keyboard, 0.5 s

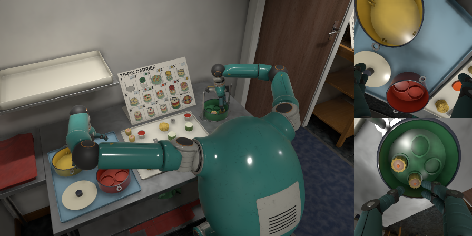R 253 971 1244, 19 98 -4, 17 0 99, 35, tips 0 -27 145, 12 25 146, -12 25 146. L -403 935 856, 1 100 1, 54 -1 84, 126, tips 0 95 131, 12 -95 133, -12 -95 134. Base. Camera 1844, -1 65 76, 100 1 0

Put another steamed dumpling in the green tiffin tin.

R> a4 r77 s67 i1 j7 z12 thumb 0 -6 0 index 0 7 0 middle 0 6 1
